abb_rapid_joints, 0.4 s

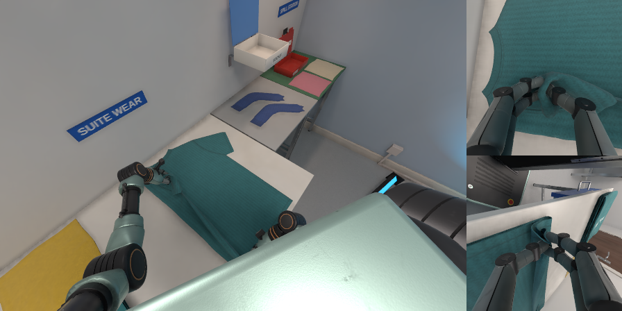R joints -36 7 108 53 -82 -126, 170 -103 841, -12 72 -69, -42 59 69, 0, tips 0 -2 141, 12 10 146, -12 4 144. L joints 26 -6 56 12 -60 26, 632 111 849, 36 -29 -89, -84 -51 -18, 0, tips 0 8 144, 12 -8 145, -12 -8 145. Torso joints 853. Base. Head -22 54. Camera 120 -28 1605, 54 -22 -81, -38 -92 0
T_ROB_R: MoveAbsJ [-36.4,7.4,108.4,52.8,-82.4,-126.5], vmax, fine, tool0;
T_ROB_R: g_MoveTo 0.0;
T_ROB_R: Set_thumb [0.0,-1.8,141.3];
T_ROB_R: Set_index [11.5,9.9,145.6];
T_ROB_R: Set_middle [-11.5,3.6,144.0];
T_ROB_L: MoveAbsJ [26.1,-6.4,55.8,12.0,-59.9,26.4], vmax, fine, tool0;
T_ROB_L: g_MoveTo 0.0;
T_ROB_L: Set_thumb [0.0,7.7,143.9];
T_ROB_L: Set_index [11.5,-8.5,145.3];
T_ROB_L: Set_middle [-11.5,-7.6,145.2];
Set_torso [853.4];
Set_base [0.0,0.0,0.0];
Set_head [-22.5,54.1];

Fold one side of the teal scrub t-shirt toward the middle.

T_ROB_R: MoveAbsJ [-36.0,7.3,107.5,52.0,-81.9,-127.2], vmax, fine, tool0;
T_ROB_R: Set_thumb [0.0,3.9,138.5];
T_ROB_R: Set_index [11.5,0.0,141.3];
T_ROB_R: Set_middle [-11.5,-1.7,141.7];
T_ROB_L: MoveAbsJ [28.6,-7.0,50.4,10.9,-58.0,26.3], vmax, fine, tool0;
T_ROB_L: Set_thumb [0.0,-4.2,137.9];
T_ROB_L: Set_index [11.5,0.4,141.4];
T_ROB_L: Set_middle [-11.5,0.6,141.9];
Set_base [0.1,-0.2,0.0];
